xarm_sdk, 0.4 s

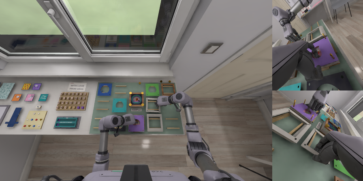R 384 -203 28, -1 0 -100, 4 100 0, 11, tips 15 32 125, 21 59 126, 5 59 126, -11 40 66, -27 38 59. L 240 43 33, -5 -1 -100, -20 98 0, 15, tips 15 -25 108, 23 -66 110, 5 -44 65, -12 -42 58, -28 -39 53. Base. Head 0 69. Camera 216 0 814, 36 0 -93, 0 -100 0
right.set_servo_cartesian([384.0, -202.8, 27.8, 180.0, -0.4, 177.7])
right.set_gripper_position(102)
right.move_thumb(15.0, 32.5, 125.1)
right.move_index(21.5, 59.1, 125.9)
right.move_middle(5.0, 58.8, 126.2)
right.move_ring(-11.3, 39.8, 65.7)
right.move_little(-27.0, 37.6, 59.3)
left.set_servo_cartesian([239.7, 43.0, 32.9, 179.8, -2.6, -168.3])
left.set_gripper_position(134)
left.move_thumb(15.3, -24.7, 108.1)
left.move_index(22.6, -66.0, 109.9)
left.move_middle(5.0, -43.6, 65.4)
left.move_ring(-11.6, -42.0, 58.2)
left.move_little(-27.6, -39.5, 53.4)
base.move(0.0, 0.0, 0.0)
head.move(0.1, 68.7)

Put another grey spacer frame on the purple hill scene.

right.set_servo_cartesian([384.0, -202.9, 27.7, 180.0, -0.4, 177.7])
right.set_gripper_position(0)
right.move_thumb(16.8, 47.8, 120.2)
right.move_index(21.4, 51.9, 124.2)
right.move_middle(5.0, 51.6, 123.0)
right.move_ring(-11.3, 39.8, 62.7)
right.move_little(-27.0, 37.6, 56.3)
left.set_servo_cartesian([245.5, 48.0, 57.9, 179.8, -2.7, -168.3])
left.set_gripper_position(202)
left.move_thumb(15.3, -20.4, 108.1)
left.move_index(22.6, -72.0, 109.9)
left.move_middle(5.0, -43.7, 71.4)
left.move_ring(-11.6, -41.0, 63.2)
left.move_little(-27.6, -38.5, 57.3)
base.move(-0.1, 0.3, 0.0)
head.move(0.0, 68.6)
